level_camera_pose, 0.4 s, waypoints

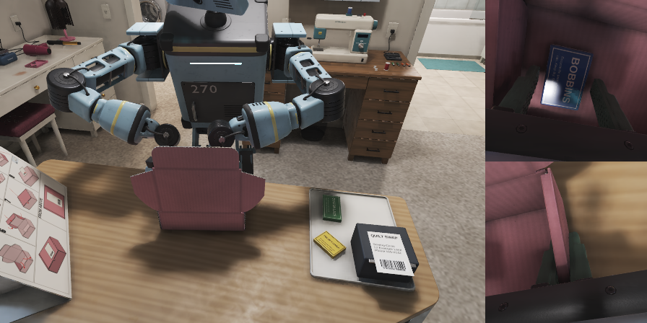R -217 643 642, -2 80 -60, -100 -1 2, 9. L -54 636 657, 1 97 -24, -100 1 3, 62. Base. Camera 669, 0 59 80, 100 -1 0
R446661410498580440400499502009 L486659414501597476400501503062 B500500500

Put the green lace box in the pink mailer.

R445662410497578438400498502000 L492639415501597477400502503072
